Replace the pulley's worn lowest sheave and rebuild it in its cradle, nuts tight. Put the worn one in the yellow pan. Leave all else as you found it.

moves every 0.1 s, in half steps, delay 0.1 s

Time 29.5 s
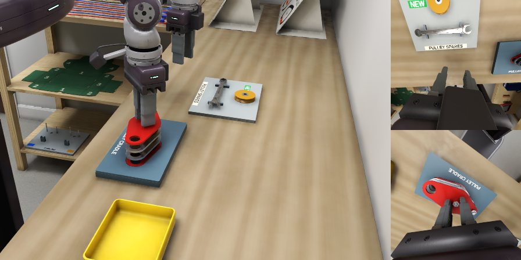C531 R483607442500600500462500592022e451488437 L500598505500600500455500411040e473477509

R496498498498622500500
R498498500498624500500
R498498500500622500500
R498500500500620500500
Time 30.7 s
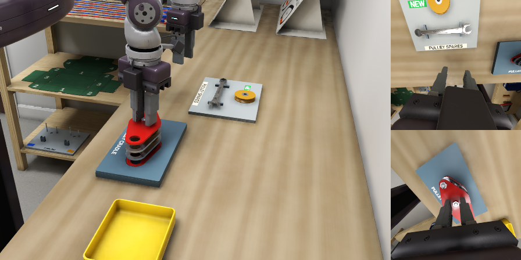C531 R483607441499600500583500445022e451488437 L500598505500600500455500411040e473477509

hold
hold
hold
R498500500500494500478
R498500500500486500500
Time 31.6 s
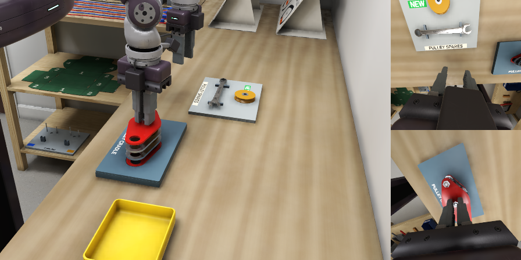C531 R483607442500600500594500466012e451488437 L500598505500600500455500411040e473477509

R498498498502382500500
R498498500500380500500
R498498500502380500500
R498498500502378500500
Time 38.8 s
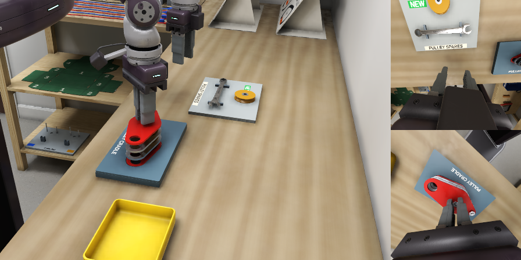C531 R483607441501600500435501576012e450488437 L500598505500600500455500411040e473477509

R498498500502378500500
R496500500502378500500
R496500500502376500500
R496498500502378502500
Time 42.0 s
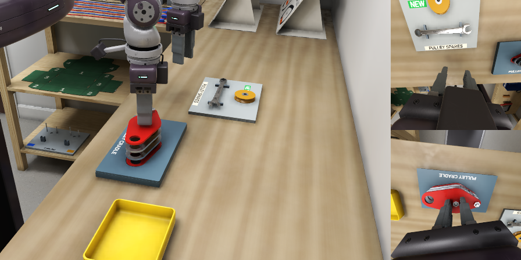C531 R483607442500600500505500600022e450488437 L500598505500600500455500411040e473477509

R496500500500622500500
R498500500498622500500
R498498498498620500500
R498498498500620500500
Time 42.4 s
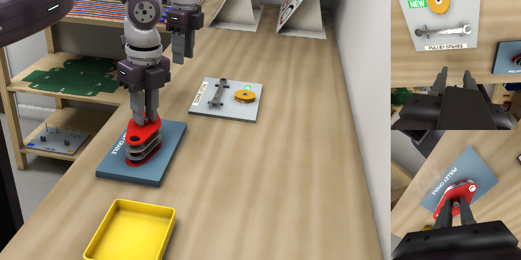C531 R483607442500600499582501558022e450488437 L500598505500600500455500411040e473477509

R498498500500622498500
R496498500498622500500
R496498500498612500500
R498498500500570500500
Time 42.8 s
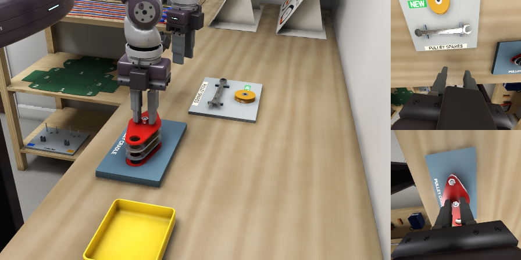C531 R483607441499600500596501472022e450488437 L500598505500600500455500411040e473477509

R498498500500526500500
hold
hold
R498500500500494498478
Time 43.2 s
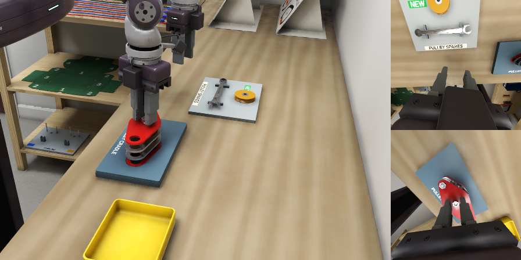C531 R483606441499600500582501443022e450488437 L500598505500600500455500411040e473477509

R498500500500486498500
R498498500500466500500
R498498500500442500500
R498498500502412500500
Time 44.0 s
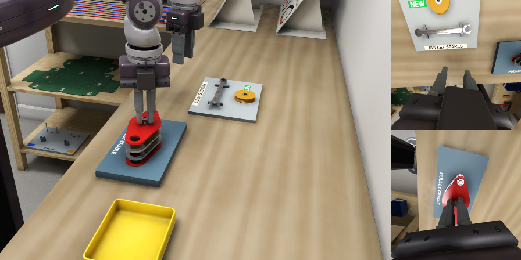C531 R483606441500600499596500527012e450488437 L500598505500600500455500411040e473477509

R496500500502380500500e508498499 Le498500500
R496500500502380500500
R496500500502380502500
R496500500502378502500
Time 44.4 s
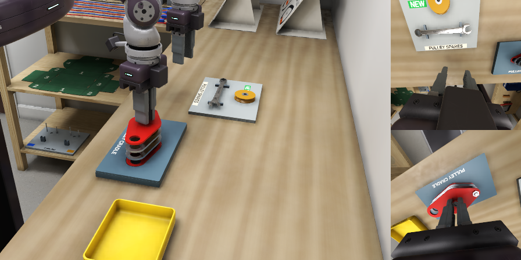C531 R483606442501600499539500592012e450487437 L500598505500600500455500411040e472477509

R496500500502378500500
R496500498502378500500
R498500498502380500500
R498500500502378500500
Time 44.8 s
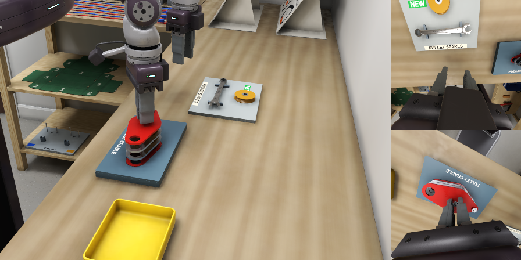C531 R483606442501600500452501588012e450487437 L500598505500600500455500411040e472477509

R498500500502378500500
R498500500502380500500
R498500500502378500500
R498500498502378500500
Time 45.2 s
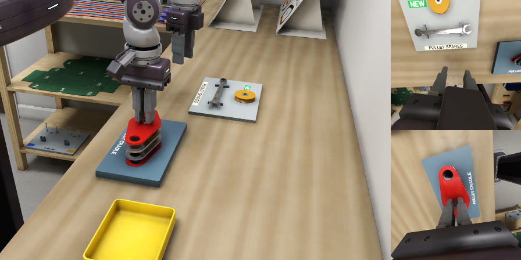C531 R483606442500600500402500517012e450487437 L500598505500600500455500411040e472477509

R498500498502378500500
R498500500500378500500
R498500500500378500500
R498500500502378500500
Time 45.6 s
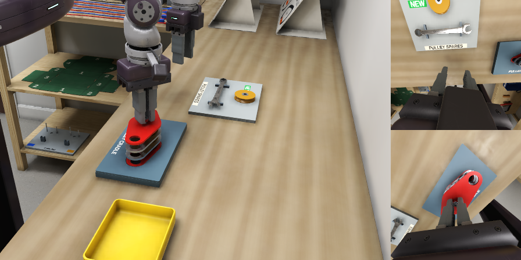C531 R483606442500600500425500434012e450487437 L500598505500600500455500411040e472477509

R498500500502386500500
R498500500502428500500
hold
hold
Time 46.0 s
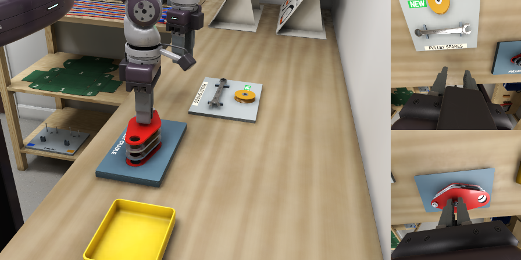C531 R483606442500600500491500400012e450488437 L500598505500600500455500411040e472477509

R498500500500500500500
hold
hold
R498500500502506500510
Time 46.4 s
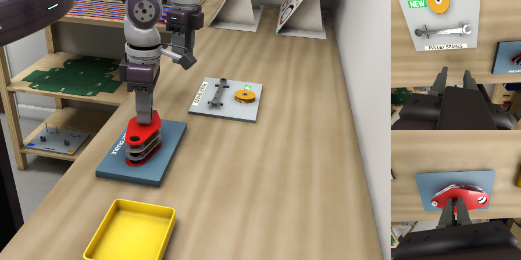C531 R483606442500600500493500400012e450487437 L500598505500600500455500411040e472477509

R498500500502516500500
R498500500500536500500
R498498500498558500500
R498498500498586500500
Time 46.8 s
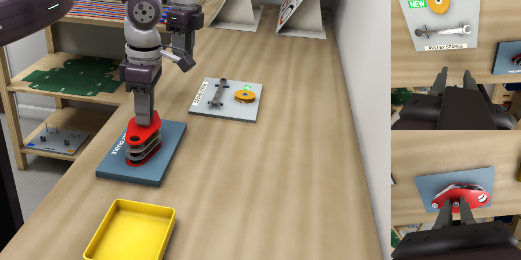C531 R483607442500600500480500402022e450488437 L500598505500600500455500411040e472477509

R498498500500608500500
R498498498500616500500
R498498498498616500500
R498498500498616500500
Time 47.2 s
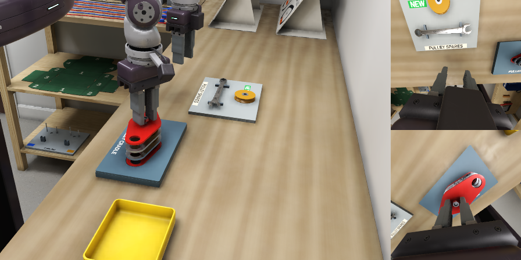C531 R483607442500600501420500440022e450488436 L500598505500600500455500411040e472477509

R498498500498616500500
R498500500500616500500
R498500500500618500500
R498498500498618500500
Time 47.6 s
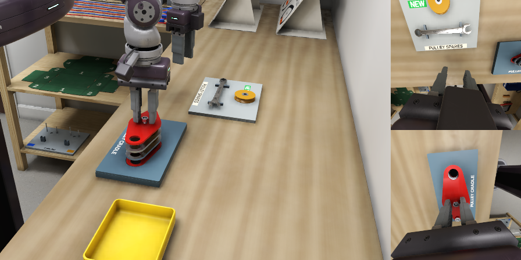C531 R483607442500600500402500522022e450488437 L500598505500600500455500411040e472477509

R498498500498616500500
R498498500498616500500
R496498498500616500500
R496498498500616500500
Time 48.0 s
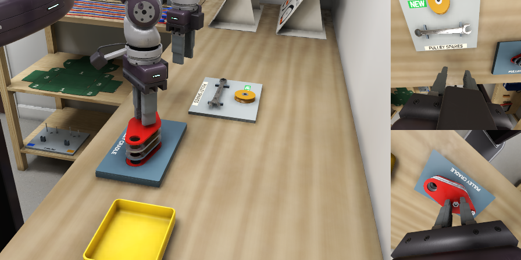C531 R483607442500600500454500589022e450488437 L500598505500600500455500411040e472477509

R498498498500618500500
R498500500498616500500
R498500500498618500500
R498498500498618500500
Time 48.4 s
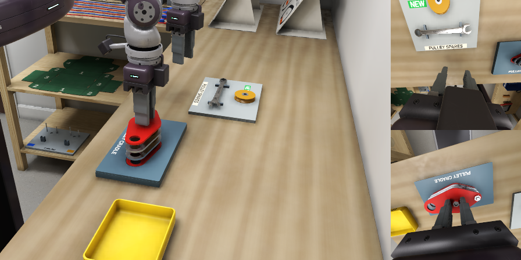C531 R483607441500600500537500593022e450488437 L500598505500600500455500411040e472477509

R498498500500608500500
R498498500500570498500
hold
R496498500500504500500
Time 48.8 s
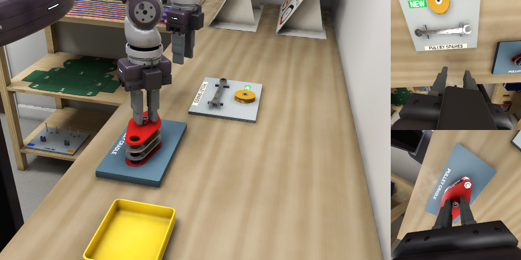C531 R483607441500600500589500545022e450488437 L500598505500600500455500411040e472477509

hold
hold
R498498500500494500478
R498498500500484500500
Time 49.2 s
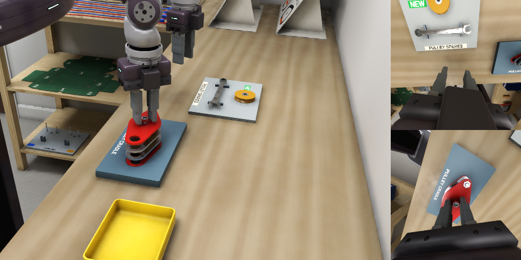C531 R483607442500600500590500543021e450488437 L500598505500600500455500411040e472477509

R498498498500464500500
R498498498500442500500
R498498500502418500500
R498498500502398500500
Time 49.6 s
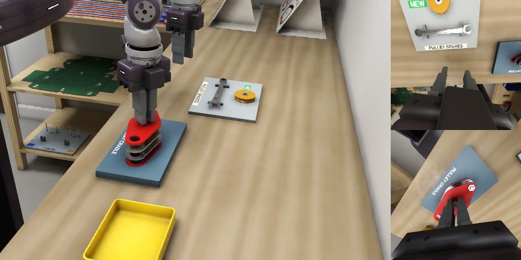C531 R483607442500600499571500570012e450488437 L500598505500600500455500411040e472477509

R498498500502388500500
R498498498502388500500
R498498498502386500500
R498498500502388500500
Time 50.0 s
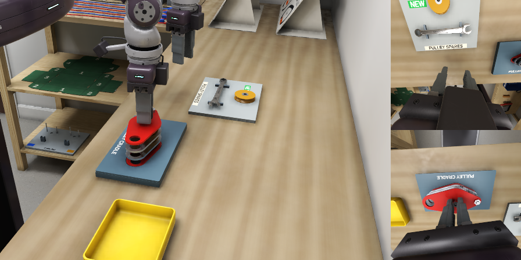C531 R483606441500600500498500600012e450488437 L500598505500600500455500411040e472477509

R498498500502388498500
R498498500502386498500
R498498500502388500500
R498498500502386500500
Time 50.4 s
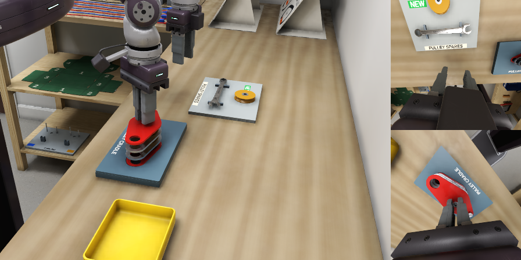C531 R483606442500600500424500566012e450488437 L500598505500600500455500411040e472477509

R498498500502388500500
R498498500502388500500
R498498500502388500500
R498498500502386500500
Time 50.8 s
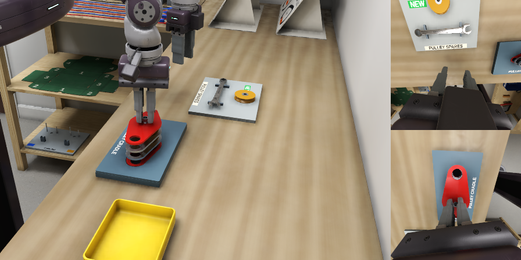C531 R483606441500600500401500489012e450488437 L500598505500600500455500411040e472477509

R498498500502386500500
R498498498502394500500
R498500498500432498500
hold
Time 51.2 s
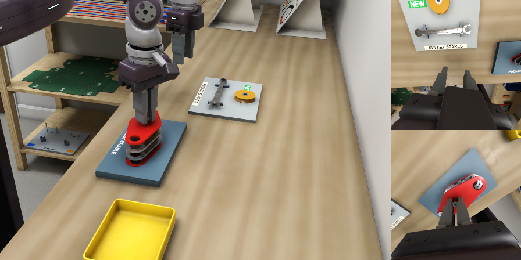C531 R483606441499600500437500422012e450488436 L500598505500600500455500411040e472477509

R498498500
hold
hold
R498494500
R498488500
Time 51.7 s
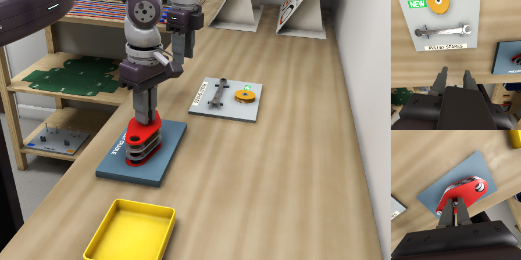C531 R483606442500600500441500420012e450488437 L500598505500600500455500411040e472477509

R498486500
R498488498
R498492498
hold
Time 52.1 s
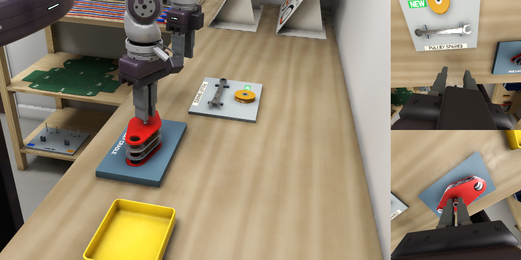C531 R483604441500600500441500420012e449486436 L500598505500600500455500411040e472477509

hold
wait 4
R504498513500522500500
R515496528500548500500
R528496548500572500500
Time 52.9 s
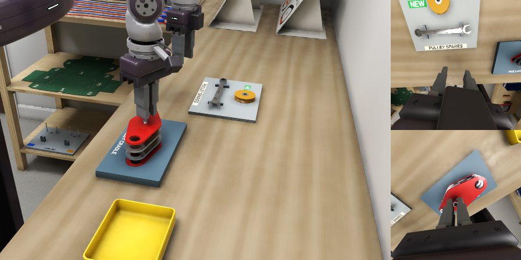C531 R484604443500600500432500427012e449486437 L500598505500600500455500411040e472477509

R540496565500586500500
R547498578500594500500
R549502579500596498500
R534526555500596498500
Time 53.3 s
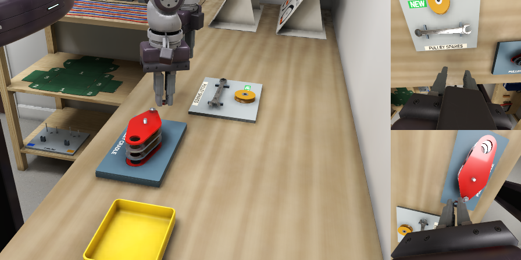C531 R493604458500600500402500481012e451490445 L500598505500600500455500411040e472477509

R515552526500596498500
R501566506500596498500
R498562498500592498500
R496544498500580500500
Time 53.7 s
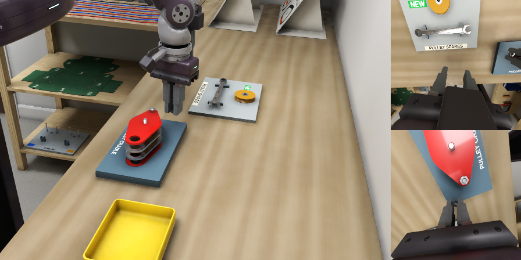C531 R497615464500600500413500550012e455501450 L500598505500600500455500411040e472477509

R498528498500562500500
R496518498500536498500
R496512498
hold
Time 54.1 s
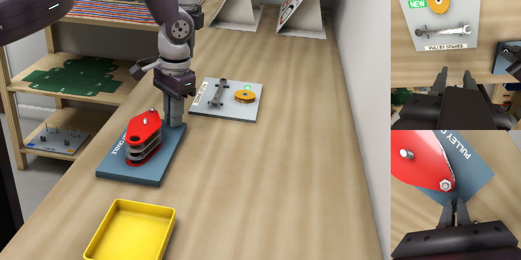C531 R496621463500600500438500578012e456507450 L500598505500600500455500411040e472477509

R498500500
hold
hold
R498498498500500500524
hold
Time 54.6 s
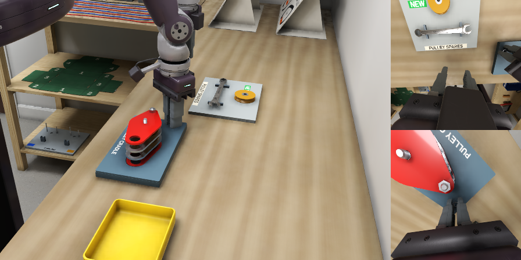C531 R497621463501600500438500578015e457508450 L500598505500600500455500411040e472477509

hold
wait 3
R496494500
R496488500
R498484500500504500500
